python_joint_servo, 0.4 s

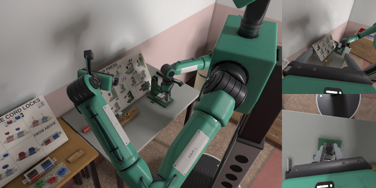R joints 13 34 -48 114 38 -99 53, 377 -177 60, -11 0 -99, 1 100 -1, 33. L joints 27 62 6 112 122 -79 137, 500 330 570, 26 -88 -40, -97 -24 -10, 110. Torso joints 815. Base. Camera 96 883 1081, 30 -67 -68, -91 -42 1
right.servo_j([0.234, 0.597, -0.831, 1.985, 0.657, -1.736, 0.931])
right.gripper.move(0.033)
left.servo_j([0.466, 1.079, 0.102, 1.962, 2.133, -1.385, 2.387])
left.gripper.move(0.110)
torso.move(0.815)
base.move(0.000, 0.000, 0.000)

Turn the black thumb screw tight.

right.servo_j([0.320, 0.638, -0.972, 1.945, 0.668, -1.670, 0.516])
right.gripper.move(0.015)
left.servo_j([0.465, 1.080, 0.104, 1.963, 2.133, -1.385, 2.387])
